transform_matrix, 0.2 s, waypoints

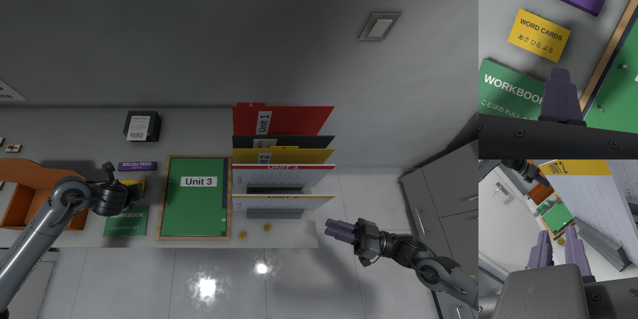R 309 -266 162, 31 95 -6, 86 -31 -40, 19. L 431 353 105, 35 16 -92, 26 -96 -7, 0. Base. Head 0 66. Camera 220 0 844, 41 0 -91, 0 -100 0
right matrix: 0.399 0.861 0.314 0.309 -0.076 -0.310 0.948 -0.266 0.914 -0.402 -0.058 0.162; gripper: 0.019
left matrix: 0.898 0.263 0.352 0.431 0.217 -0.962 0.164 0.353 0.382 -0.071 -0.921 0.105; gripper: 0.000
base: 0.000 0.000 0.000
head: 0.001 1.148

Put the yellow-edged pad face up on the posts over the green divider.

right matrix: 0.311 0.924 0.222 0.326 0.043 -0.247 0.968 -0.288 0.949 -0.292 -0.116 0.176
left matrix: 0.898 0.263 0.352 0.431 0.217 -0.962 0.164 0.353 0.382 -0.071 -0.921 0.106
